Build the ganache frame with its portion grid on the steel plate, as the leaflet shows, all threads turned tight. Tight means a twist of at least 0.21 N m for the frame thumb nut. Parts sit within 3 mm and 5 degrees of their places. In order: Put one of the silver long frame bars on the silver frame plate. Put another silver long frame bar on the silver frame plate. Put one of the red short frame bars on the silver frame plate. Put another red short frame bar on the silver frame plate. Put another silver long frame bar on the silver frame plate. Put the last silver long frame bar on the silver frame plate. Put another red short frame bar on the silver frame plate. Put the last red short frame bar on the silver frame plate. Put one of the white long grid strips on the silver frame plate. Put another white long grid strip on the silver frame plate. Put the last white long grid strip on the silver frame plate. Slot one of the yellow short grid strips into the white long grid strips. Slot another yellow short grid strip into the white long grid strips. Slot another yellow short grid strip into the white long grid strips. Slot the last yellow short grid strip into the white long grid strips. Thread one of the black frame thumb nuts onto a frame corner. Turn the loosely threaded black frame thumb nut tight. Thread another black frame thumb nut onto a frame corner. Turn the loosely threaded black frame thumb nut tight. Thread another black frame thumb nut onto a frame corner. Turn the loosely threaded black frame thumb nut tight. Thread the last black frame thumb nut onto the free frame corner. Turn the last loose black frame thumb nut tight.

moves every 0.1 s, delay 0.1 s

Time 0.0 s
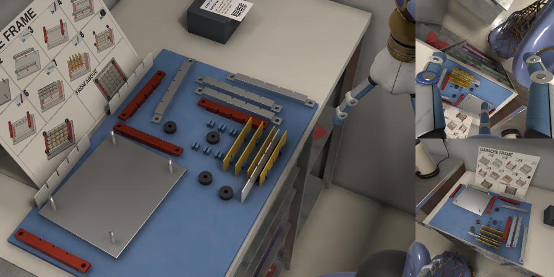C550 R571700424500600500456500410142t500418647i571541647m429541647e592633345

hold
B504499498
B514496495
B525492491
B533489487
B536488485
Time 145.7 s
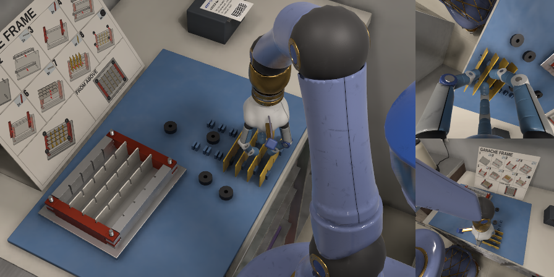C550 R526753450499600500412499547021t500482647i516509647m484509646e535633394

hold
hold
R500500500
hold
R500503500
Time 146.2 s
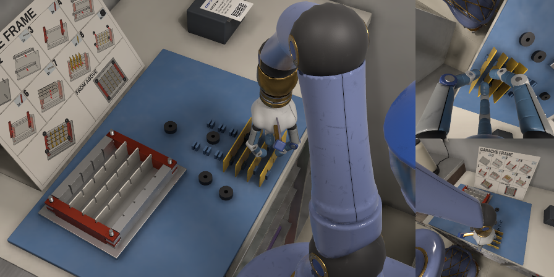C550 R527754451500600500412500547021t500482647i516509647m484509646e534633395

R500509499501500500500
R500514499
R500515500
R500513500
R500509499
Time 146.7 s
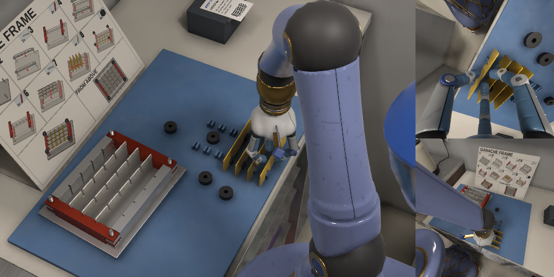C550 R527760451500600500412500547021t500482647i516509647m484509646e533635398

R500504500t500505500i496497500m504498500
R500501500
Rt500506500i496497500m504498500
Rt500505500i495497500m504497500
Rt500505500i495498500m504497500
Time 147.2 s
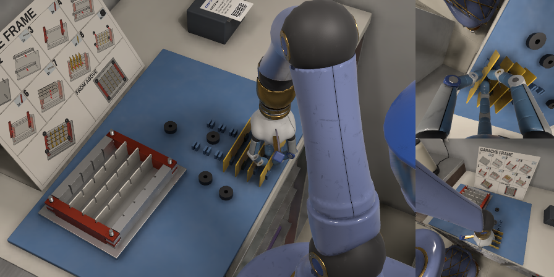C550 R527762451500600501412499547011t500488647i512507647m488507646e532636400

Rt500505500i495497500m504497500
Rt500501500i499499500m504497500
Rt500500499m505497499
Rm505497499
Rt500505498i496497498m503498498
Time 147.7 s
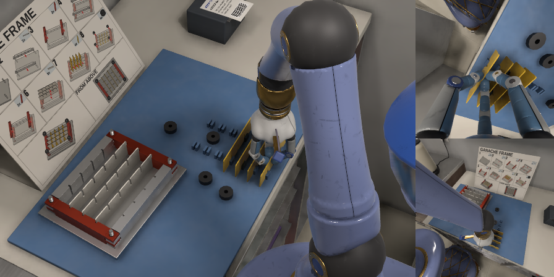C550 R527762451500600501412499547004t500489647i509505647m493505647e532636400

Rt500509496i491494495m507495495
Rt500513494i486492491m511493492
R500495500t500513494i486491491m513491491
R500485500
R498471500
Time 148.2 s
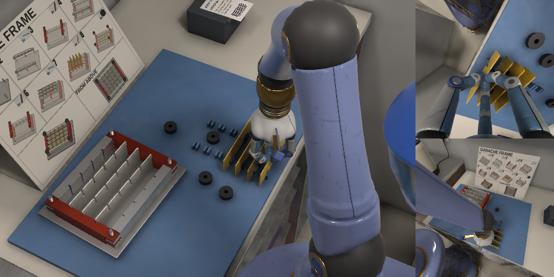C550 R527761451500600501412499547000t500492647i506505646m494505646e533636399

R495458500500498500500m512492492
R482460499500492500500
R459475497500480499500
R442490495499469499500
R436497494499461500500
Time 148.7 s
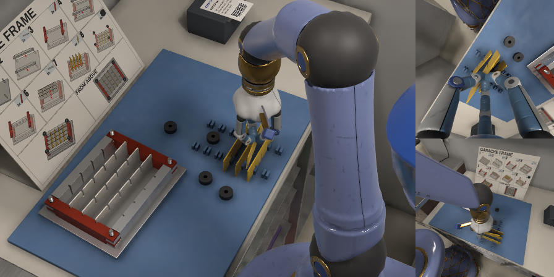C550 R515744450500600501404500529000t500492647i506505646m494505646e536631388

R437499494499457500500
R439500494499456500500
R440500495499456501500
R438500494499455501500
R439500495499458501500
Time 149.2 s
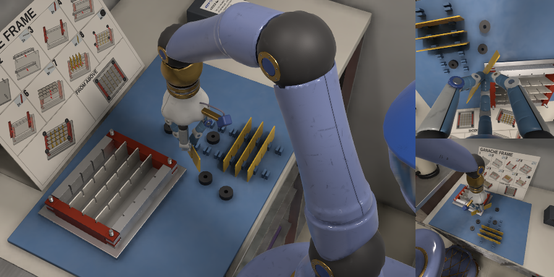C550 R482744447501600500412501452000t500492647i506505646m494505646e525635393

R442502495500465502500
R452504496500474502500
R467507496500484501500
R481508498500493501500
R492505500500498501500
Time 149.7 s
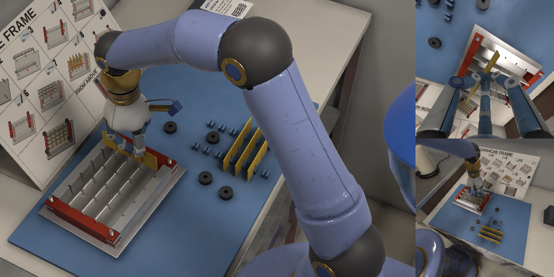C550 R458746445501600499446500416000t500492647i506505646m494505646e513643400

hold
R501500500
hold
R500501500502500500500
R500503500504500499500
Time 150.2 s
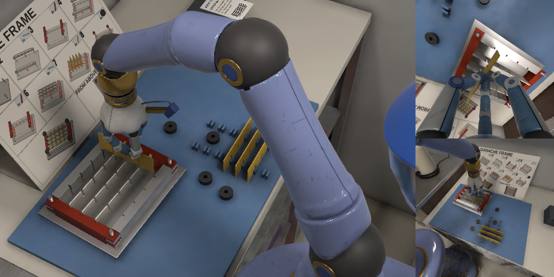C550 R456747445500600500446501416000t500492647i506505646m494505646e511644401

R500504499506500498500
R500505500505501499500
R500505499
R500505500501500500500
R500505500
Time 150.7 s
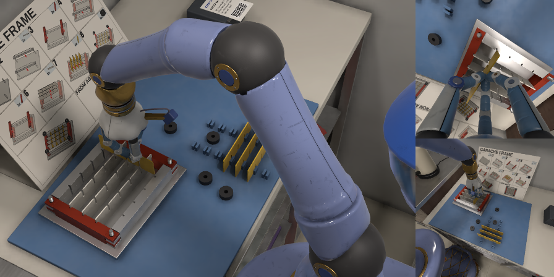C550 R456749445502600507446507416000t500492647i506505646m494505646e510644399

R500505500
R500505500
R500505500
R500505500
R501505500
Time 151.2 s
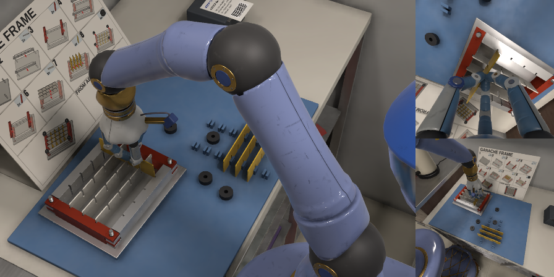C550 R456752445502600507446507416000t500492647i506505646m494505646e509645399

R501505500
R500505500
R500505500
R500505500
R500505500
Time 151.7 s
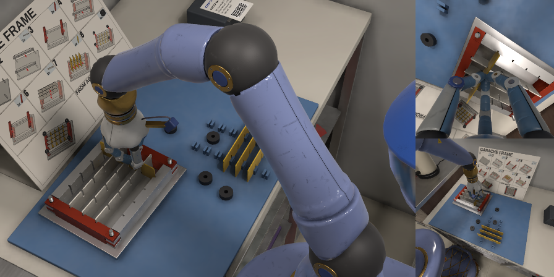C550 R456755445502600507446507416000t500492647i506505646m494505646e508646400

R500505500e495502499
R500505500
R500504499
hold
hold
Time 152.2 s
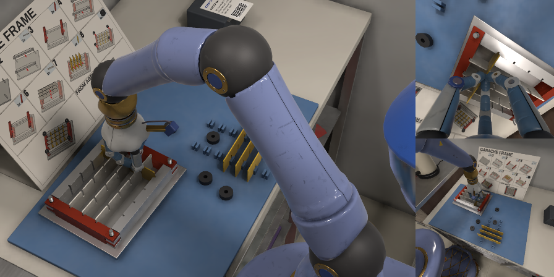C550 R456757445502600507446507416000t500492647i506505646m494505646e506646400

hold
R500499501t500507496i492495495m507495495
R500498500t500501499i499499499m501499499
R500498500t500499500i501500500m499500500
R500498500t500499500i501501500m499501500
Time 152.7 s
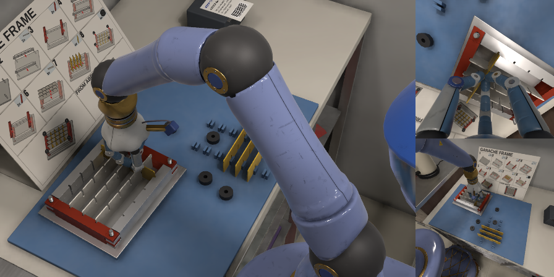C550 R456757445502600507446507416002t500490647i507505646m493505646e507646400

R500497500t500499500i502501500m498501500
R500496500t500498500i502501500m498501500
R500493500t500493499i506503500m493503500
R500490500i506502500
R500488500m495502500
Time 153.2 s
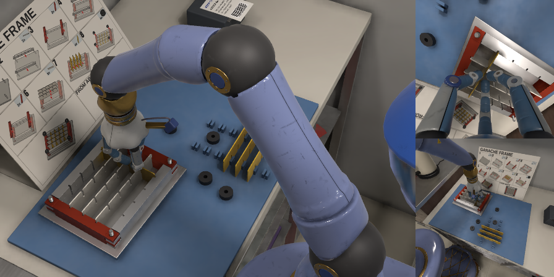C550 R456754445502600507446507416014t500484647i512508646m488508646e508645399

R502488500t500499500
R512492502
R524497504499502500500i501500500
R539499506498509501500
R551499508498518501500
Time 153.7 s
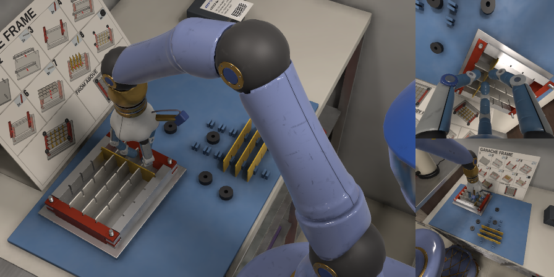C550 R466751446502600506442506419018t500483647i514508646m486509646e514641398

R556499509499531501500
R554500508499540502500t500499500i501501500m498500500
R551500507499545502500
R549499508499546501500i501501500
R548499508499545501500t500499500
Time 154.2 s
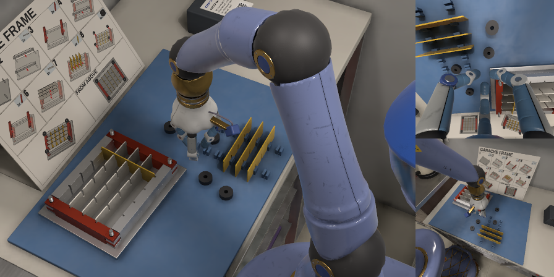C550 R494750450500600503403501477020t500482647i515509646m484509646e525635395

R548500508498544501500
R550501507498541500500
R549503507498536500500
R537508505499525500500
R522511503499513499500
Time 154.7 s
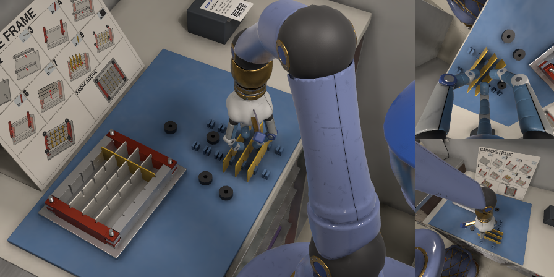C550 R519752453499600500410499543021t500481647i516509646m484509646e531634395

R509508502500505499500
R503503501
hold
hold
R500507500
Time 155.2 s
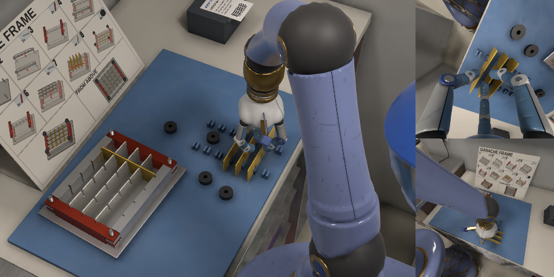C550 R521754454500600500412500547021t500481647i516509646m484509646e531635397

R500513499
R500516500
R500515500
R500511499
R500506499t500503500i498499500m502499500
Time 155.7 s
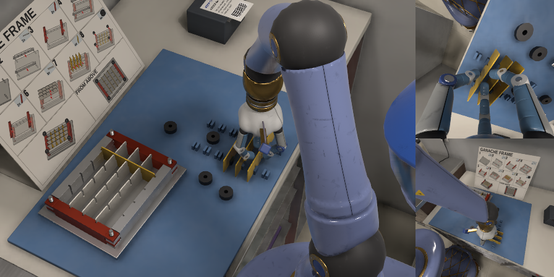C550 R521762454500600500412500547021t500481647i516509646m484509646e529637401

R500502500t500505500i496497500m504498500
Rt500505500
R500500500t500505500i496497500m504498500
Rt500505500i496498500m504498500
Rt500505500i496498500m504498500
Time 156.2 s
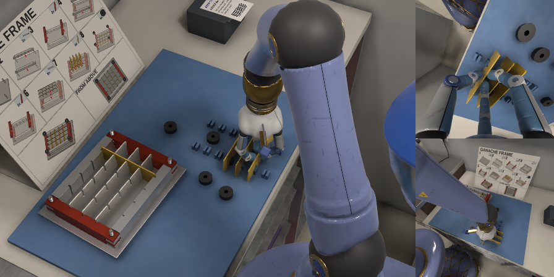C550 R521762454500600500412500547009t500488647i511506647m489507646e529638402

Rt500505500i495498500m504498500
Rt500500499i499499500m504497500
Rm505497500
Rt500499499m505496499
Rt500505499i495497498m503497498
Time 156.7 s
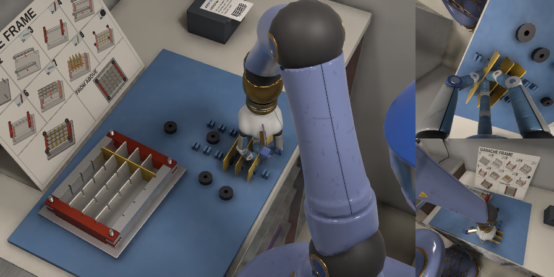C550 R521762454500600500412500547004t500488647i509505647m493505647e529638402

Rt500509496i490494494m507495494
Rt500513494i486492491m512493491
Rm513492491
R500498500i487492492m512492492
R500489500
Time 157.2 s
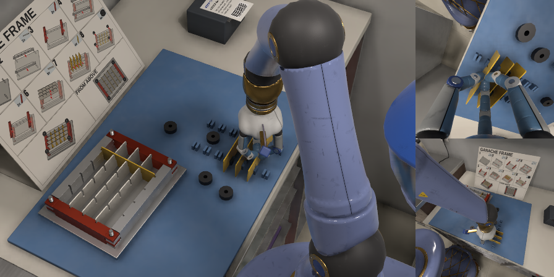C550 R521762454500600500412500547000t500491646i506504646m494504646e529638402

R499477500
R496463499500499500500i488492492
R489457498500496500500
R469468493500485500500
R448484488500473500500
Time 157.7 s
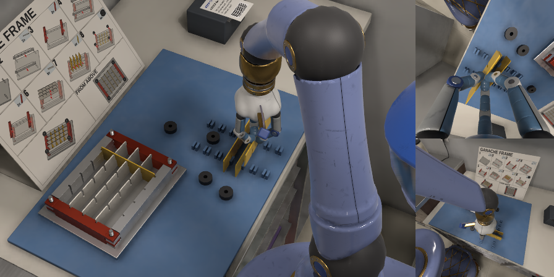C550 R515745452499600501408499539000t500491646i506504646m494504646e533632391

R438495485499463499500
R438499484499458500500
R439500485499456501500
R440500486499455501500
R440500485500455501500
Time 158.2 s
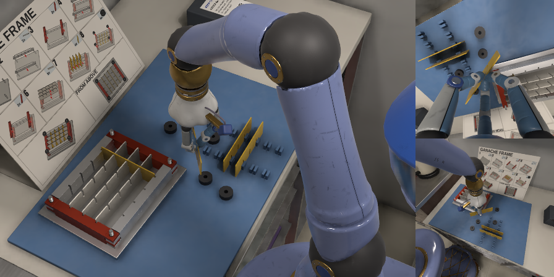C550 R486744445500600500404500473000t500491646i506504646m494504646e526634391

R439500485500457501500
R443501485500463501500
R448503487499470501500
R461506490499480501500
R476509495500490501500
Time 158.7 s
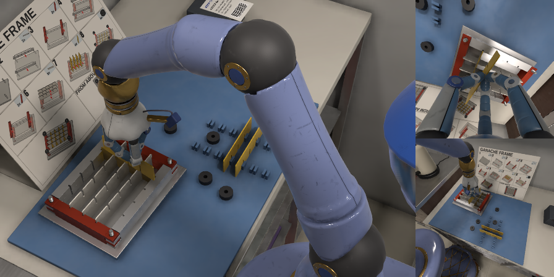C550 R454745438501600499444500417000t500491646i506504646m494504646e511642397

R490506498
R497503499
hold
R501500500500500501500
hold
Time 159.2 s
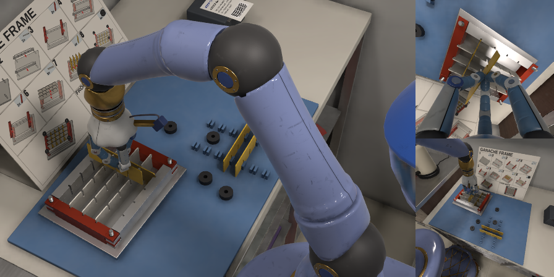C550 R452747437500600500446500416000t500491646i506504646m494504646e510643398

hold
hold
R500502500503499498500
R500504499506499497500
R500505499505499498500e493501491
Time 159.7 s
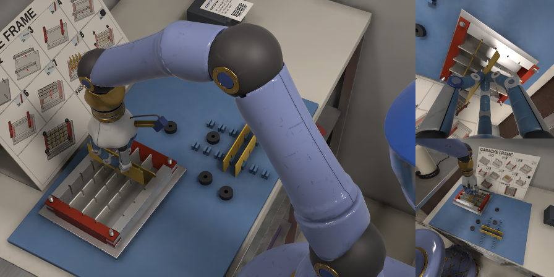C550 R452748437502600504447504415000t500491646i506504646m494504646e509643396

R500504499
R500504500
R500505500
R500505500
R500505500
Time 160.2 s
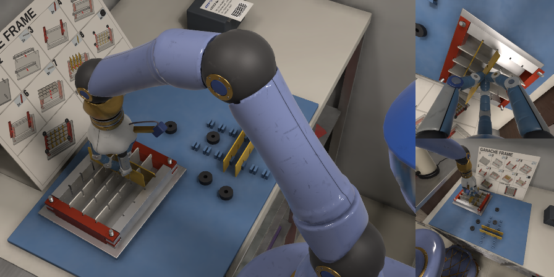C550 R452750437502600505448506415000t500491646i506504646m494504646e507644395

R500505500
R500505500
R500505500
R501506500
R501506500
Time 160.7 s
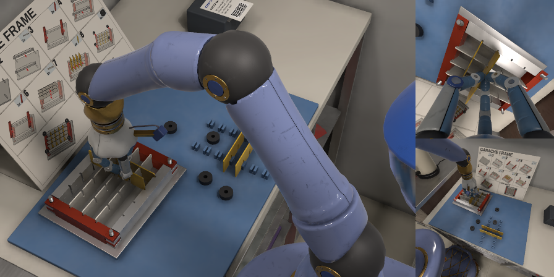C550 R452753437502600505448506415000t500491646i506504646m494504646e506645396

R500505500
R500504500
R500505500
R500505500
R500505500
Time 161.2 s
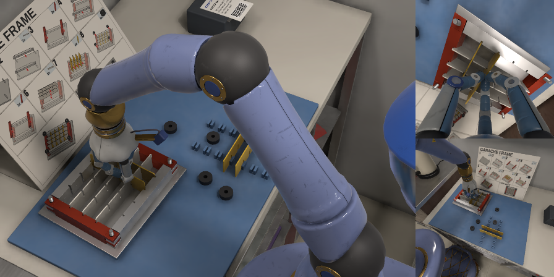C550 R452756437502600505448506415000t500491646i506504646m494504646e505646397

hold
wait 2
Rt500506497i494496496m506496496
R500499500t500501500i499500500m501500500
R500498500t500499500i501500500m499500500
R500498500t500498500i501500500m499500500
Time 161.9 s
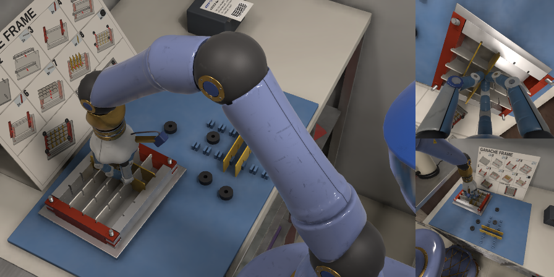C550 R452757437502600505448506415002t500490647i507505646m493505647e505646397

R500497500t500498499i502501499m498501499
R500495500t500498499i502501499m498501499
R500493500t500494500i506503500m494503500
R500491500t500495500i506503501m494503501
R500488500i505502501
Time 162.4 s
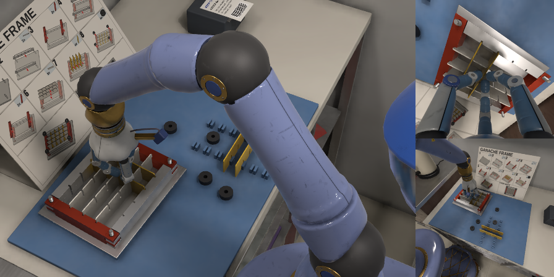C550 R452754437502600505448506415013t500484646i512508646m488508646e506645396

R502487501
R510492503499504500500
R521497507499510500500i501500500m499500500
R535499512500519501500
R546499515500528501500
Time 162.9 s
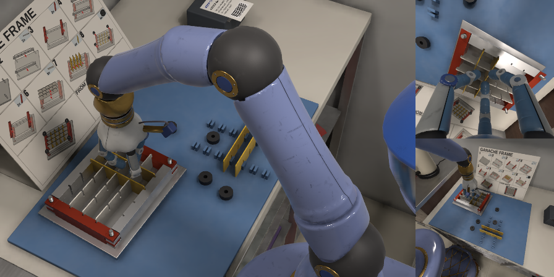C550 R460750440502600505436505424017t500483646i514509646m486509647e511642395

R551499516499536502500
R552500517499541502500t500499500i502501500m498501500
R552500517500543501500
R551499517500543501500
R552499517499543501500
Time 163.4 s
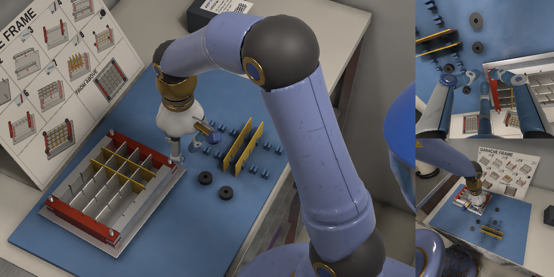C550 R488750448500600503401501487021t500482646i516509646m484510647e522636394

R554500518499542501500
R553502518499536500500
R547504516499529500500
R534508511499519500500
R519512506499509500500
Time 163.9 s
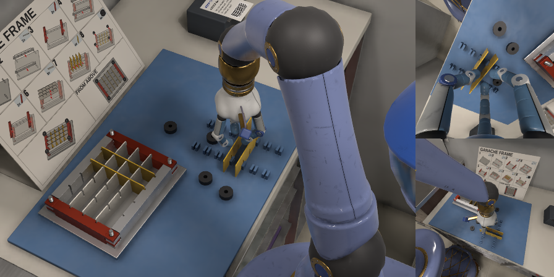C550 R513752457499600500411499545021t500482646i516510647m484510647e528636397

R508509502500503499500
hold
hold
hold
R499506500
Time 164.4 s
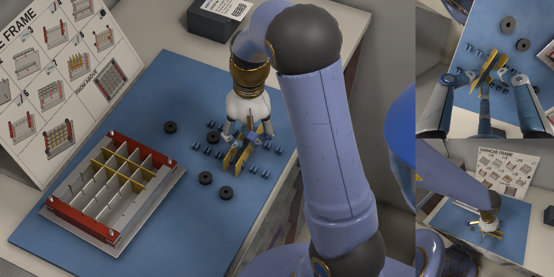C550 R515755457500600500412500547021t500482646i516510647m484510647e527637399

R499513500
R499516500
R500514500
R500510499
R500506500t500502500i498499500m503498500
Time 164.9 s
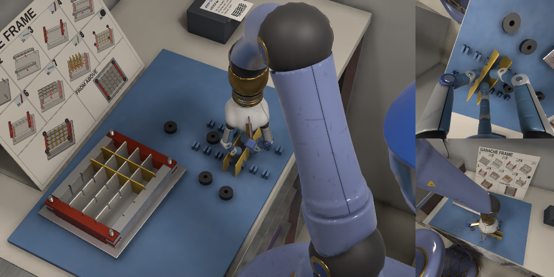C550 R515761457500600500412500547021t500482646i516510647m484510647e525639402

Rt500504500i496498500m505497500
Rt500504500
R500500499t500504500i496497500m505497500
Rt500504500i496497500m505497500
R500500500t500504500i496497500m505497500
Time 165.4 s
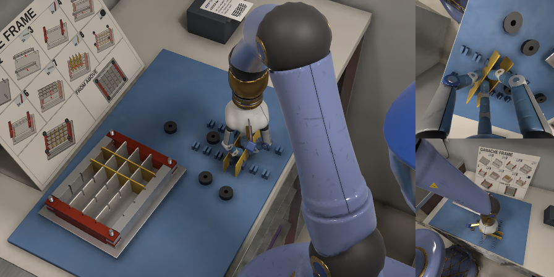C550 R515762457500600500412500547009t500488646i512507647m490506647e525639403

Rt500504501i495498500m505497500
Rt500501500i495498500m505497499
Rt500499500i495497500
Rt500504498i497497498m504496497
Rt500509496i492495494m509494494
